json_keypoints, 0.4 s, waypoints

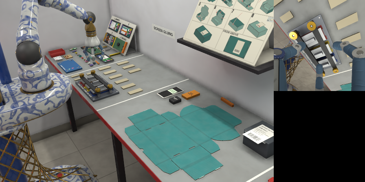R 450 225 154, -2 -2 -100, 56 -83 0, 69, tips 0 -43 146, 37 21 146, -37 21 147. Base. Camera -121 -1381 808, 41 78 -47, 86 -50 -7
{"arm": {"points": [452.4, 227.0, 274.4, 425.0, 262.3, 154.4, 474.7, 188.0, 154.5], "thumb": [0.0, -42.9, 146.5], "index": [37.1, 21.0, 146.4], "middle": [-36.6, 21.4, 146.7]}, "base": [0.0, 0.0, 0.000]}

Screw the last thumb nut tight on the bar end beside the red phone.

{"arm": {"points": [520.8, 182.0, 310.9, 479.8, 199.2, 190.6, 560.0, 157.9, 191.2], "thumb": [0.0, -43.3, 146.6], "index": [37.7, 21.3, 146.4], "middle": [-37.2, 21.7, 146.7]}, "base": [-0.1, 0.0, 0.000]}
